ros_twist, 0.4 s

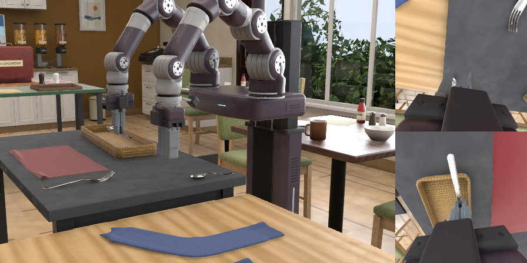R 482 -50 85, 0 0 -100, 100 1 0, 6. L 496 314 83, 1 0 -100, -1 -100 0, 36. Base. Camera 1103 1419 372, -53 -83 -18, -85 53 0

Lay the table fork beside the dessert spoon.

right_twist: {linear: {x: 0.001, y: -0.005, z: -0.001}, angular: {x: 0.01, y: 0.00, z: -0.05}}
right_gripper: {position: 0.000}
left_twist: {linear: {x: 0.000, y: 0.001, z: 0.000}, angular: {x: 0.00, y: 0.00, z: 0.00}}
left_gripper: {position: 0.036}
cmd_vel: {linear: {x: 0.000, y: 0.000}, angular: {z: 0.000}}
